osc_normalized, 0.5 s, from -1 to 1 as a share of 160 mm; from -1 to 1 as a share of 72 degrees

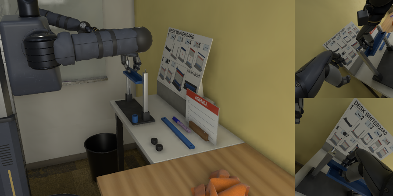R 489 98 200, 18 1 -98, 98 -3 18, 8, tips 15 32 124, 19 55 125, 5 55 125, -13 57 122, -27 51 109. L 463 278 256, 38 -31 -87, -68 55 -49, 36, tips 15 -21 124, 21 -72 125, 4 -72 125, -12 -73 122, -27 -75 109. Camera 19 -1165 571, 37 85 -36, 92 -40 0

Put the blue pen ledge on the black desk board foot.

[0.001, 0.000, -0.427, 0.000, 0.000, 0.000, 1.00, 0.000, 0.000, 0.000, 0.000, 0.000, 0.000, 0.000, 0.000, 0.000, 0.000, 0.000, 0.000, 0.000, 0.000, 0.000, 0.000, 0.000, 0.000, 0.000, 0.000, 0.000, 0.25, 0.000, 0.000, 0.000, 0.000, 0.000, 0.000, 0.000, 0.000, 0.000, 0.000, 0.000, 0.000, 0.000, 0.000, 0.000]
